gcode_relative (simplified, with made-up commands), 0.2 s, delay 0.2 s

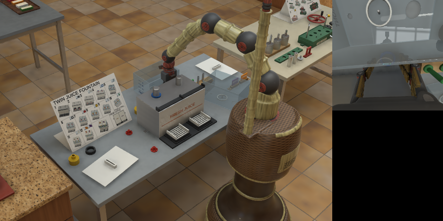R 667 96 32, -3 0 -100, -4 -100 1, 74. Base. Camera -990 1608 1616, 59 -53 -61, -66 -75 1

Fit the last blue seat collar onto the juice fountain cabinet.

G91 G1 X0.6 Y0.0 Z-1.1 A0.0 B0.0 C0.0 S45.2
